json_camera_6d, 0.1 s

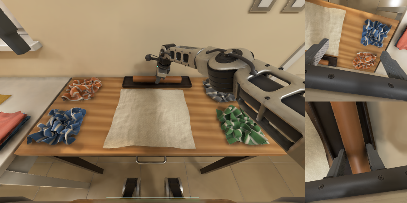R 29 -145 670, -21 38 90, 5 -92 40, 42. L -274 -90 170, 0 65 76, -100 0 0, 110. Base. Head 0 50. Camera 1254, 0 -65 -76
{"right": {"position": [0.029, -0.145, 0.670], "rotation": [-0.977, -0.132, -0.169, 0.055, -0.916, 0.397], "gripper": 0.042}, "left": {"position": [-0.274, -0.090, 0.170], "rotation": [-0.001, 0.763, -0.646, -1.000, -0.001, 0.001], "gripper": 0.110}, "base": [0.000, 0.000, 0.000], "head": [0.001, 0.868]}

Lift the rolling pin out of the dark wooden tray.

{"right": {"position": [0.029, -0.151, 0.659], "rotation": [-0.977, -0.132, -0.168, 0.055, -0.916, 0.398], "gripper": 0.033}, "left": {"position": [-0.273, -0.091, 0.171], "rotation": [-0.001, 0.763, -0.646, -1.000, 0.000, 0.001], "gripper": 0.110}, "base": [0.000, 0.000, 0.000], "head": [0.002, 0.866]}
